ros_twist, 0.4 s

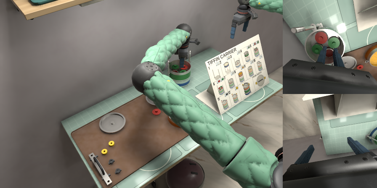R 731 -520 241, 0 0 -100, 1 100 0, 110. L 843 -159 138, 1 0 -100, -76 65 0, 22. Base. Camera 66 690 946, 61 -42 -67, -62 -78 -8

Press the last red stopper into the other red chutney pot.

right_twist: {linear: {x: 0.001, y: 0.001, z: 0.000}, angular: {x: 0.00, y: 0.00, z: 0.00}}
right_gripper: {position: 0.110}
left_twist: {linear: {x: -0.071, y: 0.216, z: -0.006}, angular: {x: 0.01, y: 0.01, z: -0.06}}
left_gripper: {position: 0.030}
cmd_vel: {linear: {x: 0.000, y: 0.000}, angular: {z: 0.000}}
